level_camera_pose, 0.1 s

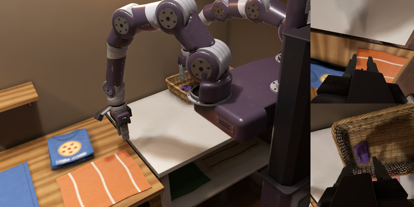R 101 684 1383, -5 100 7, 87 1 49, 61. L -204 706 944, 0 100 0, 50 0 -87, 33. Base. Camera 806, -5 52 85, 99 10 0
R525671596495600507587501549061 L449676486500600500550500413033 B500500500

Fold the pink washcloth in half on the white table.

R529671593495600507584500555054 L454676487
